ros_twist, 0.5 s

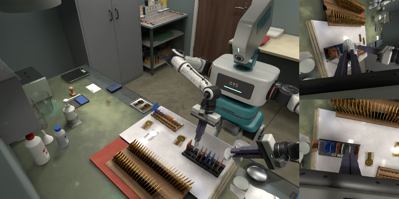R 470 -2 156, 21 -2 -98, 0 -100 2, 1. L 495 187 224, 10 -79 -61, -1 -61 79, 10. Base. Camera 1140 313 942, -57 -55 -60, -68 73 -3

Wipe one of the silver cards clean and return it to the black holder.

right_twist: {linear: {x: -0.001, y: 0.001, z: -0.112}, angular: {x: -0.02, y: 0.00, z: -0.01}}
right_gripper: {position: 0.000}
left_twist: {linear: {x: 0.000, y: 0.000, z: -0.001}, angular: {x: 0.00, y: 0.00, z: 0.00}}
left_gripper: {position: 0.000}
cmd_vel: {linear: {x: 0.000, y: 0.000}, angular: {z: 0.000}}
